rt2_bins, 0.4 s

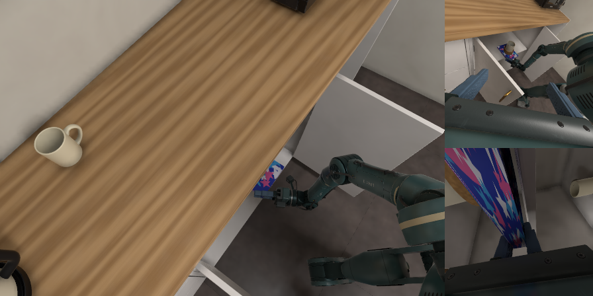R 366 -461 490, 97 -25 1, 0 -3 -100, 21. L 439 92 1052, -19 -84 -51, -97 9 21, 110. Camera 485 -162 1625, -1 -42 -91, -99 13 -5

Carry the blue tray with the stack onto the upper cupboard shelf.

0 128 128 123 128 129 128 220 128 128 128 128 128 128 0
